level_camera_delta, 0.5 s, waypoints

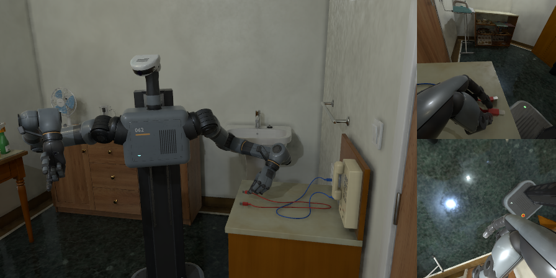R -541 387 997, 26 45 -85, -7 89 45, 41, tips 17 7 124, 27 85 125, 6 44 75, -13 40 67. L 175 610 1349, -58 78 25, 12 -22 97, 0, tips 14 -37 122, 24 -57 124, 6 -45 64, -14 -42 56. Base. Camera 661, -1 26 97, 100 3 0

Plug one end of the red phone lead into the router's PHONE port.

R500500500500500500499t500501500i500499500m500500500r500499500 L554462492488546454500t504486495i499515493m500500500r500501500 B500500500
